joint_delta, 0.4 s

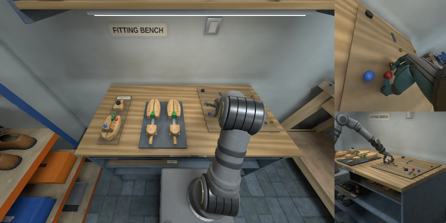R joints 6 26 -14 109 -37 15 58, 517 -180 19, 0 0 -100, 75 -66 0, 18, tips 14 18 90, 14 61 91, 5 37 63. Torso joints 474. Base. Head 0 49. Camera 17 159 622, 65 0 -76, 0 -100 0

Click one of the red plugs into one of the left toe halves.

R500500500500500500500492t501505500i500494501m500500500
